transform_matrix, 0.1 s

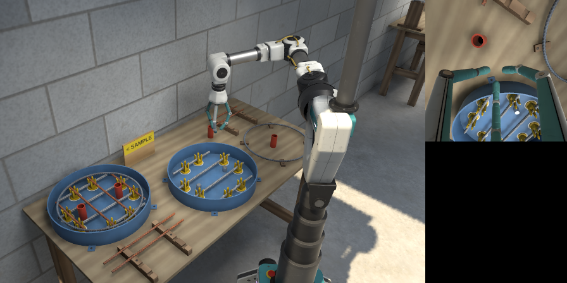R 374 -437 97, 0 0 -100, -78 63 0, 28, tips 0 -20 200, 17 10 200, -18 10 200. Base. Camera 354 1059 1073, 2 -82 -57, -100 -5 4
matrix: -0.629 -0.777 -0.001 0.374 -0.777 0.629 0.003 -0.437 -0.002 0.003 -1.000 0.097; gripper: 0.028; thumb: 0.000 -0.020 0.200; index: 0.017 0.010 0.200; middle: -0.018 0.010 0.200
base: 0.000 0.000 0.000

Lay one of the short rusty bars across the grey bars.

matrix: -0.630 -0.777 0.000 0.365 -0.777 0.630 -0.001 -0.503 0.001 -0.001 -1.000 0.096; middle: -0.017 0.010 0.200
